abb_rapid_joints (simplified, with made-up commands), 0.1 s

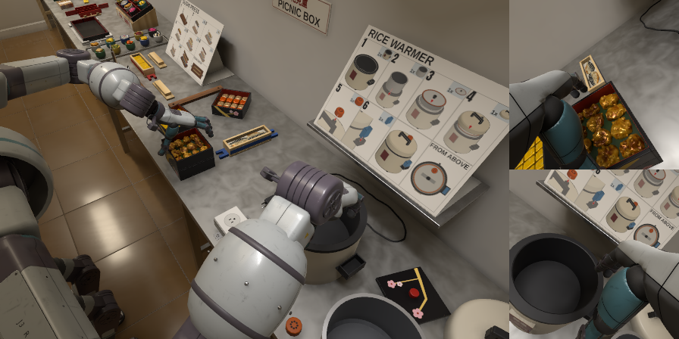R joints 10 77 36 107 77 -76 10, 594 -623 276, 0 0 -100, 100 0 0, 119, tips 21 -14 152, 30 130 154, 6 130 155. L joints 90 38 -79 129 35 -90 77, 594 0 94, 1 0 -100, -99 14 -1, 119, tips 22 37 138, 30 -152 138, 6 -153 139. Torso joints 468. Base. Camera 185 -852 911, 45 53 -72, 76 -65 0
T_ROB_R: MoveAbsJ [9.6,77.0,35.5,107.3,77.0,-76.4,9.8], v10, fine, tool0;
T_ROB_R: g_MoveTo 119.0;
T_ROB_R: Set_thumb [21.3,-13.5,151.9];
T_ROB_R: Set_index [30.0,129.6,153.6];
T_ROB_R: Set_middle [5.7,130.2,154.5];
T_ROB_L: MoveAbsJ [90.1,37.6,-79.3,128.8,35.3,-90.4,77.0], v10, fine, tool0;
T_ROB_L: g_MoveTo 119.0;
T_ROB_L: Set_thumb [21.6,36.6,138.0];
T_ROB_L: Set_index [29.8,-151.6,137.7];
T_ROB_L: Set_middle [5.6,-152.6,139.0];
Set_torso [467.6];
Set_base [0.0,0.0,0.0];

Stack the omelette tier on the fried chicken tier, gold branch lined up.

T_ROB_R: MoveAbsJ [9.6,77.0,35.6,107.3,77.0,-76.4,9.8], v10, fine, tool0;
T_ROB_L: MoveAbsJ [90.8,37.6,-79.6,129.0,35.9,-90.4,77.4], v30, fine, tool0;
T_ROB_L: Set_thumb [21.6,37.6,137.0];
T_ROB_L: Set_index [29.6,-152.4,136.9];
T_ROB_L: Set_middle [5.5,-153.4,138.4];
Set_base [0.0,0.1,0.0];
